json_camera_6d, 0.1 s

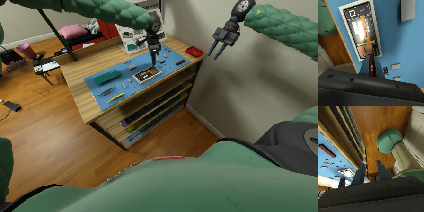R 305 -288 604, -39 74 55, 62 65 -44, 34. L -35 -290 695, 0 55 84, -20 -82 54, 12. Base. Camera 503, 0 -55 -83
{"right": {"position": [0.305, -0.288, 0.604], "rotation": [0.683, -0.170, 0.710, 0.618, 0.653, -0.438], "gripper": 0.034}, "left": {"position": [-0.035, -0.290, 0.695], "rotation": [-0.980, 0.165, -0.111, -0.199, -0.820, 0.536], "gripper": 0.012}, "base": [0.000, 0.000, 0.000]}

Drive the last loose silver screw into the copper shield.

{"right": {"position": [0.305, -0.288, 0.604], "rotation": [0.683, -0.170, 0.711, 0.618, 0.653, -0.438], "gripper": 0.034}, "left": {"position": [-0.036, -0.289, 0.697], "rotation": [-0.972, -0.195, 0.132, 0.236, -0.811, 0.536], "gripper": 0.000}, "base": [0.000, 0.000, 0.000]}
